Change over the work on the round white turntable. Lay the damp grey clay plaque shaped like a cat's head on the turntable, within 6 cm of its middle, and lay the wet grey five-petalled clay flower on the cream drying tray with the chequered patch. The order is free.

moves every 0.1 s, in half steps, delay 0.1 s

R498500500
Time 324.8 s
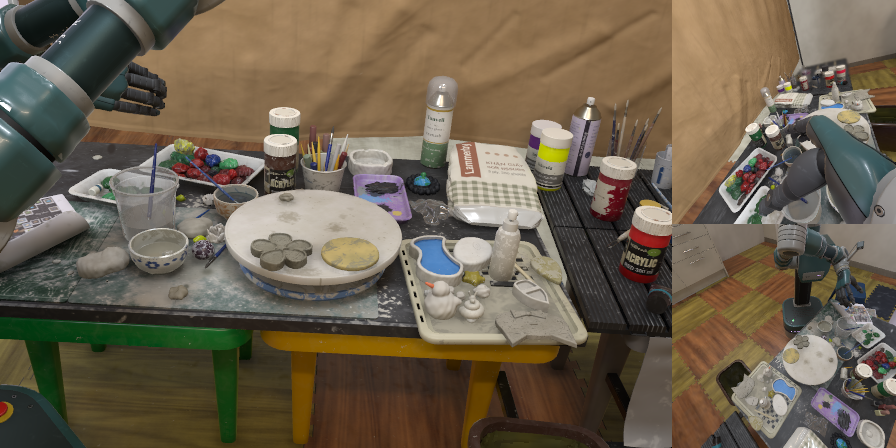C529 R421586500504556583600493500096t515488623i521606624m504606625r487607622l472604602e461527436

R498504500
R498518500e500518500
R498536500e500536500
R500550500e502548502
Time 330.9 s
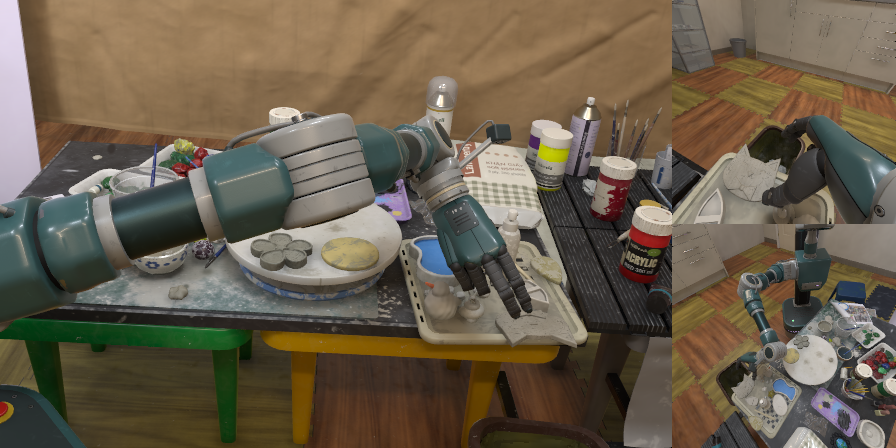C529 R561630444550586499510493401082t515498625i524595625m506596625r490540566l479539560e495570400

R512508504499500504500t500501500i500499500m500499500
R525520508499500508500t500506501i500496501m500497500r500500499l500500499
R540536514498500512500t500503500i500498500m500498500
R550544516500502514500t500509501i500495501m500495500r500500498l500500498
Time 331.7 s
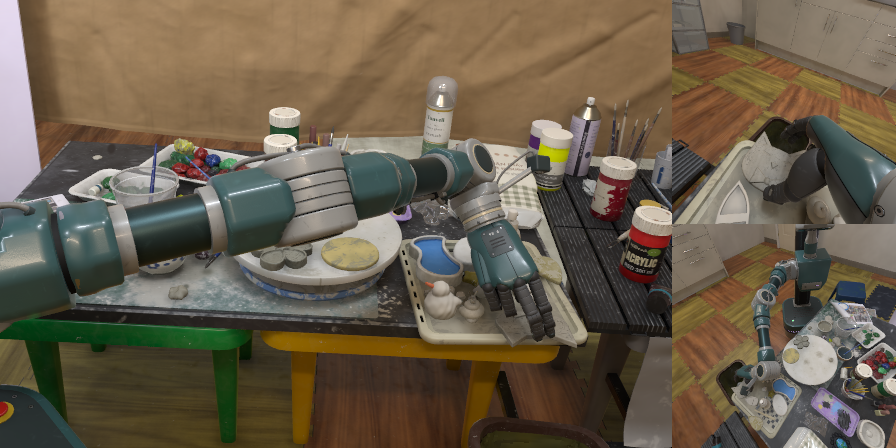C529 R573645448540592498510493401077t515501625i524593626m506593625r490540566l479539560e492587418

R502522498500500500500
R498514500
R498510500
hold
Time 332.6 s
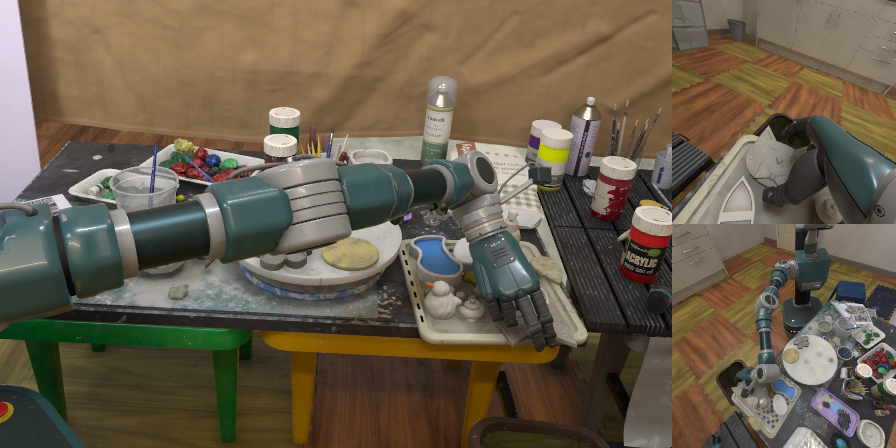C529 R573647448539592499510495401075t516502625i524592626m506592625r490540565l478539559e491589419

Ri500495500m500495500r500500497l501501497
Rt499509500i500495500m500496500r500500497l501501497
Rt499508500i500495500m500495500r500500497
Ri500495500r500500497l500500498
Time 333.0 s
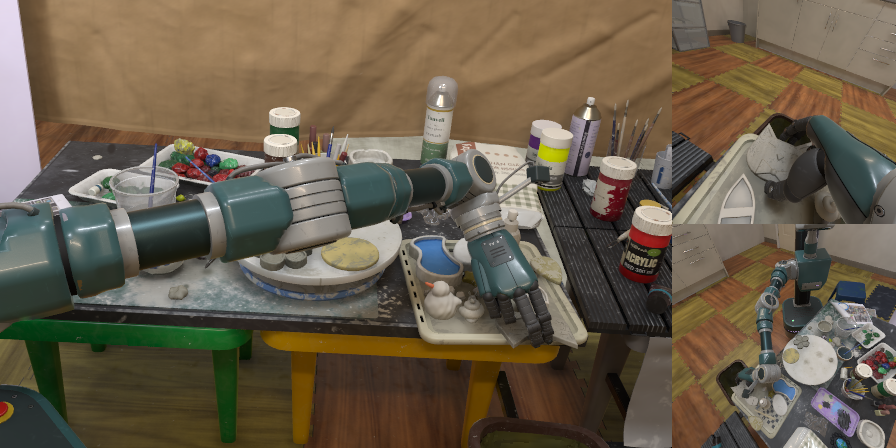C529 R573647449539592498510494401063t516509625i524587626m506587625r490540561l479540555e491589419

Rt499509499i500495499m500495499r500500497l500500498
R496500497500498500500t499510499i500495500m500495500l500500498
R499500496499492506500t499511499i499494500m500494500r499501498l500501498e506506487
R499498492498484514500t499508499
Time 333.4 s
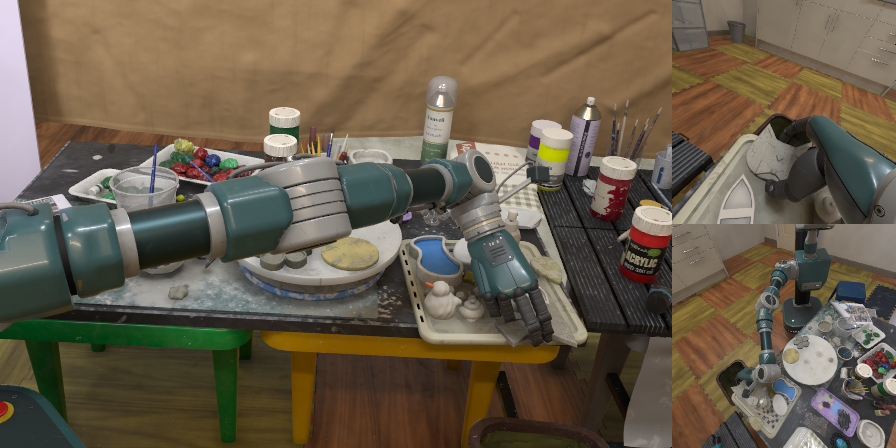C529 R573647448539592499511494401058t516511625i524584625m506585625r491540558l479540553e492589418

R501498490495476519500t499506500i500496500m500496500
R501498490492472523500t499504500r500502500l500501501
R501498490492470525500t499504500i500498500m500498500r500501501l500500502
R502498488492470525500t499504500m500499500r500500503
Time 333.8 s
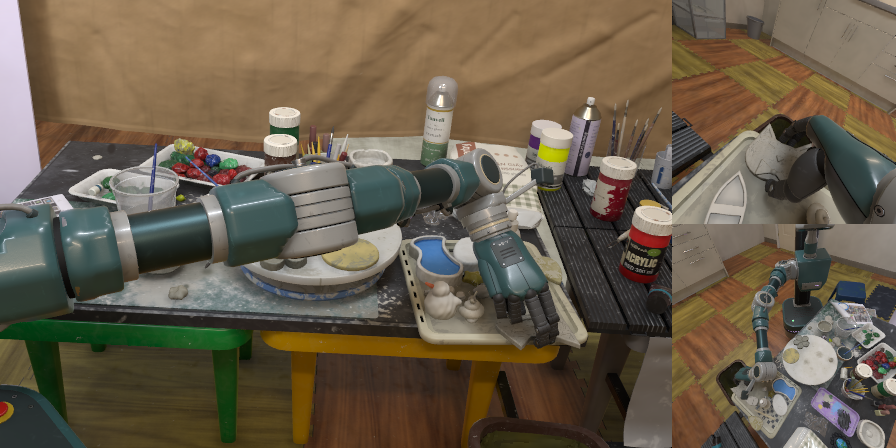C529 R573647447525597501529493404058t517510625i524583626m506583626r490542557l478541552e493587414

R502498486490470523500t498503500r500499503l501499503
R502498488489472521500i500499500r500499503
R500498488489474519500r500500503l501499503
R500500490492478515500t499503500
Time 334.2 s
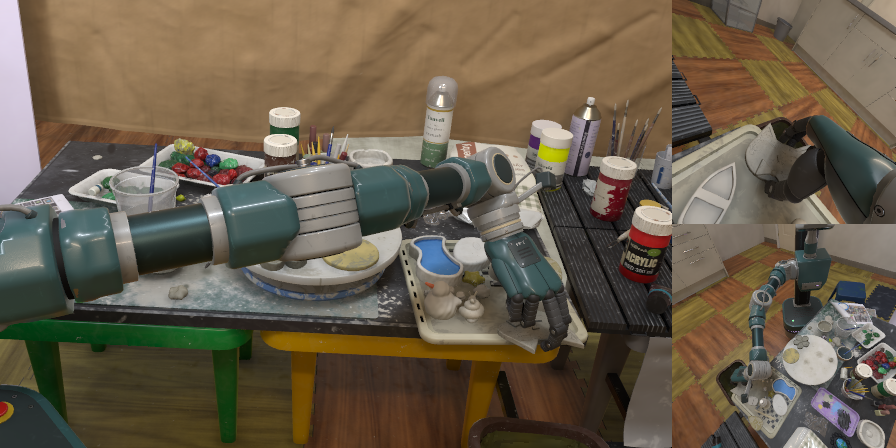C529 R573647444509600498549493413059t516509625i524583626m506583626r490541561l479540555e494587412

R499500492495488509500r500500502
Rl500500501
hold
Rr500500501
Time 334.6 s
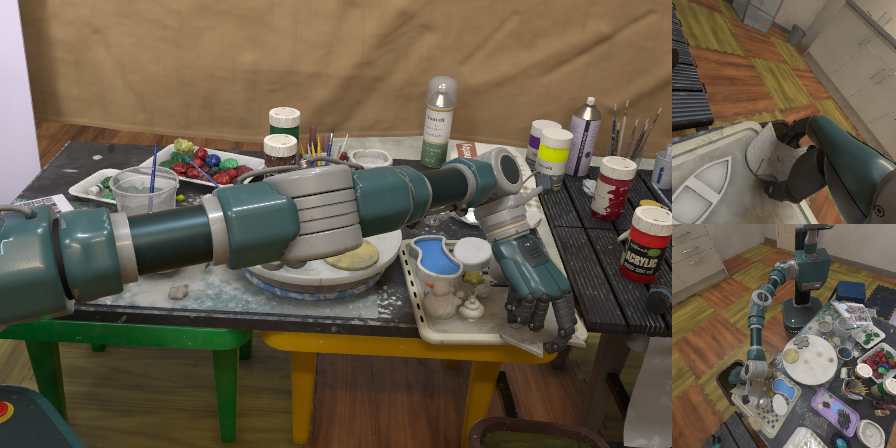C529 R573647443503600495556494417060t516509625i524583626m506583626r490541564l479540558e494587412

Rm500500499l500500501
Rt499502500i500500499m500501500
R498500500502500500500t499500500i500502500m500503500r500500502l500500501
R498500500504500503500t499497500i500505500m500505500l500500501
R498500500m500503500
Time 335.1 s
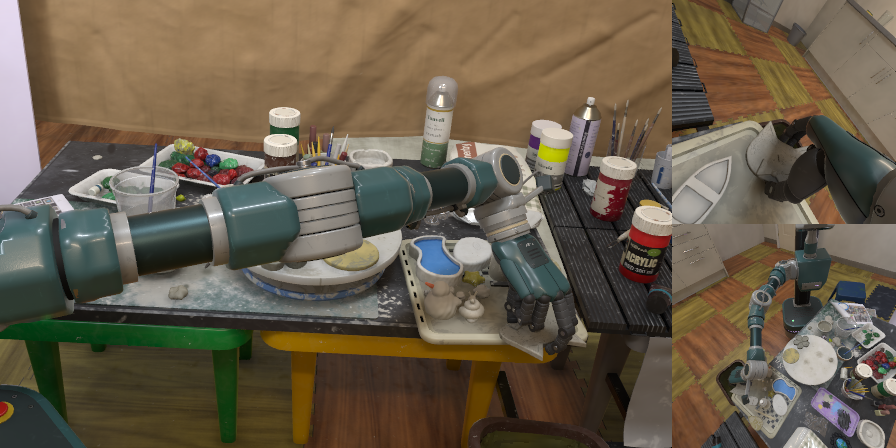C529 R573647443502600496556496417064t516507625i524586625m506586626r490541566l478540559e494587412

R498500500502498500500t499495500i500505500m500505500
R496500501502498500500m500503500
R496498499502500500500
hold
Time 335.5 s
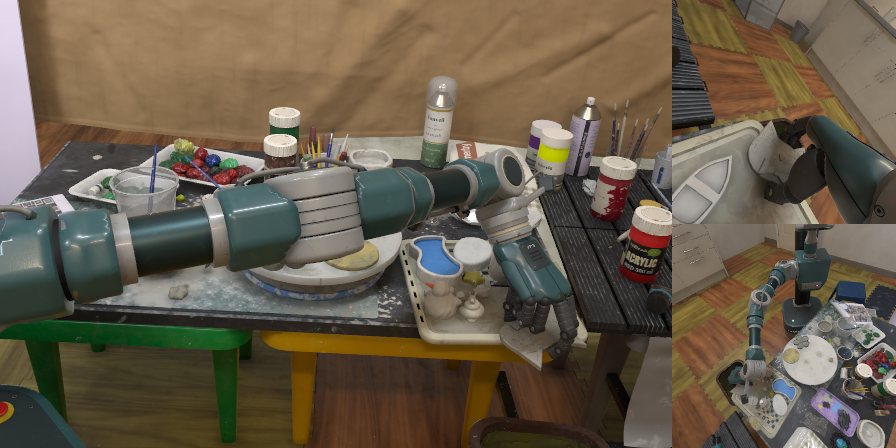C529 R573648443502600498556497417073t515503625i524591625m506590625r490541566l478540559e495587411

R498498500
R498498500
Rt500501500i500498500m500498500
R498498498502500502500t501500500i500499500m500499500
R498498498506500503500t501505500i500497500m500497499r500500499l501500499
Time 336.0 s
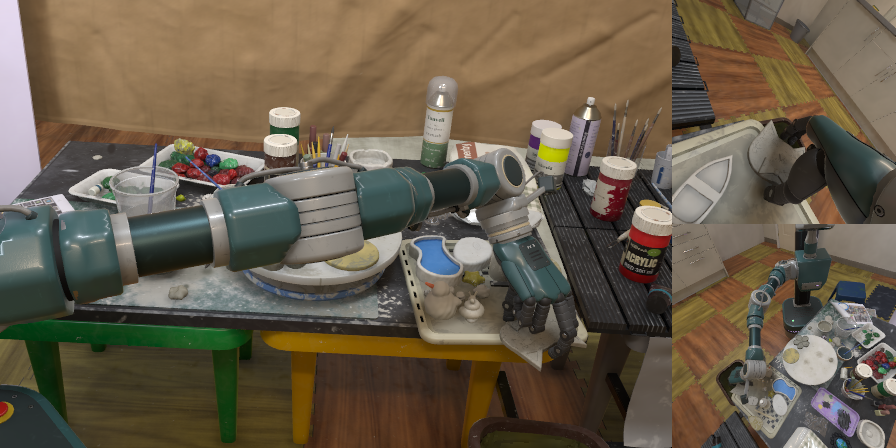C529 R573648443501600498556498417072t515503625i524590625m506589625r490541566l478540559e495587411

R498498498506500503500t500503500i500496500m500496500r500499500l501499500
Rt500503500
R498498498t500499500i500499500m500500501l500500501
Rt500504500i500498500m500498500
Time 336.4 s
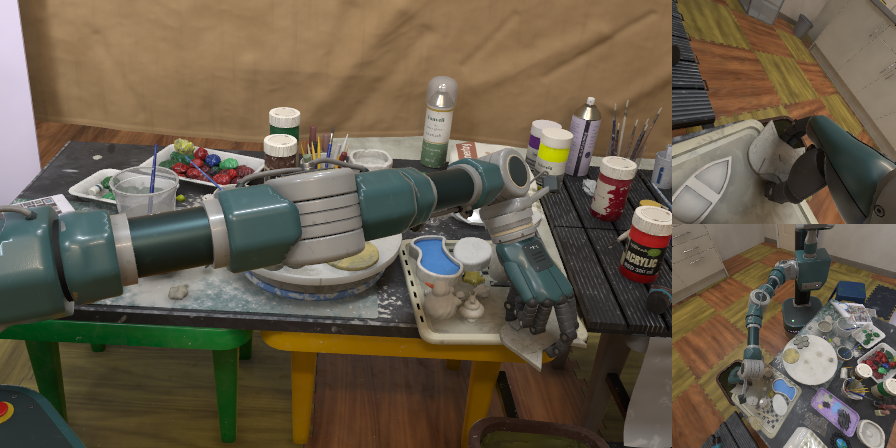C529 R573648443499600501556501417065t515506625i524586625m506586625r490540566l479539559e495587410

Rt500509500i500496500m500495499r500500497l500500498
Rt500512500i500495500m500494499l501500497
Rt500512499i499494500m500494499r500500497
Ri499494500m500494499r500500497l501501497
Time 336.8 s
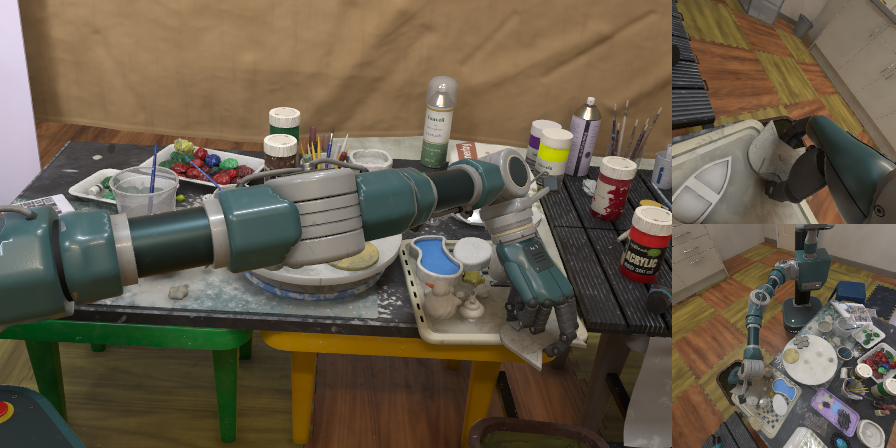C529 R573648443499600501556501417060t515509625i524584625m506584625r490540563l479539557e495587410

Rt501511499i500493500m500494499r500500497
Rt501511499m500493499r500500497l500500498
Ri500493499r500500497l500500498
Rt500509500l500500498
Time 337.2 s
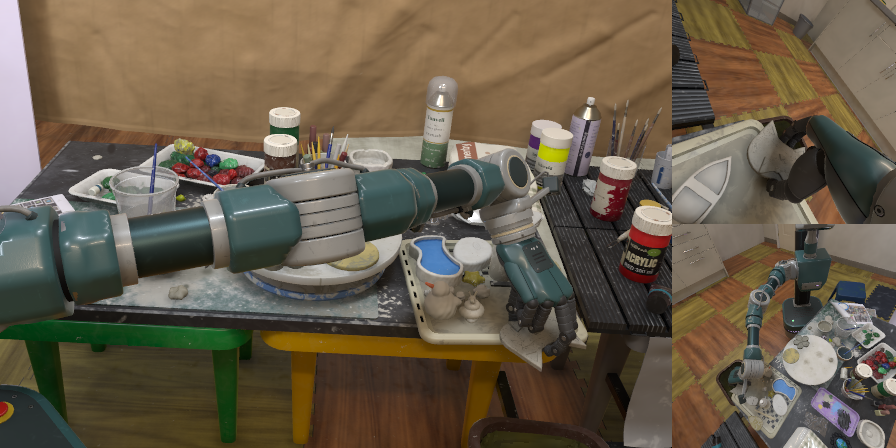C529 R573648443500600501556501417055t515512624i524582626m507582625r490540560l479540554e495587410

Rt500506500i500495500m500495500r500501498l500501498
Rt500505500i500497500m500496500
Rt500504499m500497500r499502500l500501500
R496496497t500503500i500498500m500498500r499501502l500500502
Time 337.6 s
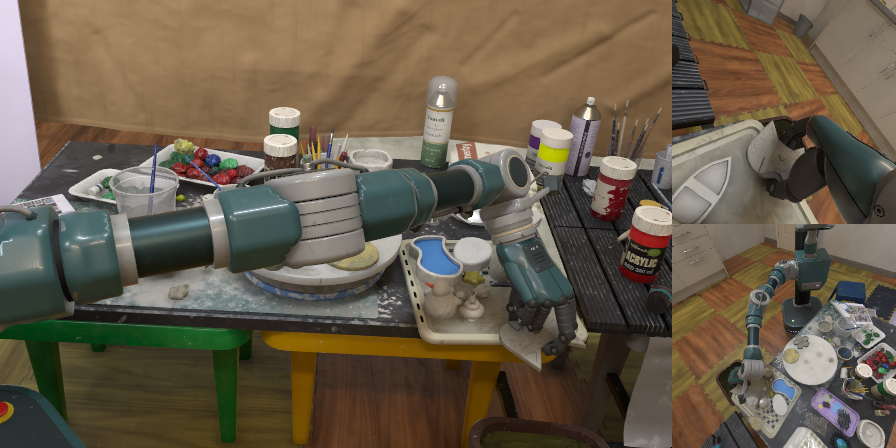C529 R573648443500600501556501417054t515511625i524581625m507580625r490540558l479541552e495587410

Rt500503500r500500503l500499503
Rt500503500r500500503
Rr500500503l501499502
Rt500503500i500499500l501500502
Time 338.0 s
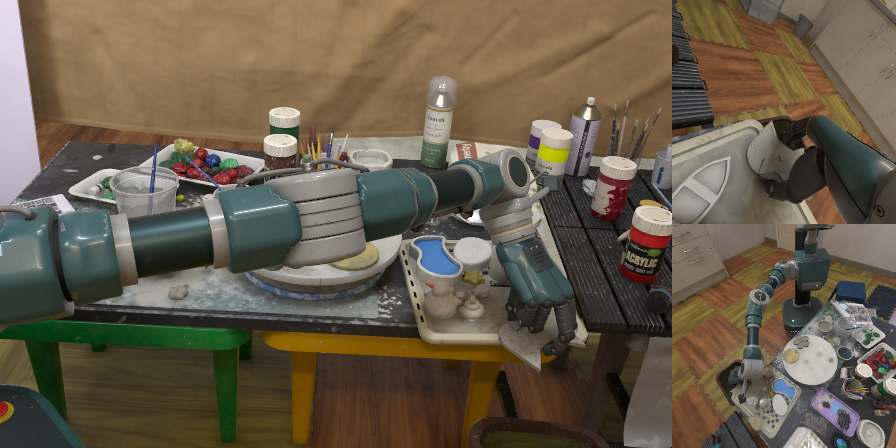C529 R573647443500600501556501417056t515510624i524581625m507581625r490541561l479540555e495586409

R496496499m499499500r500500502
R493490503l500500502
R493480509r500499501
R490470515
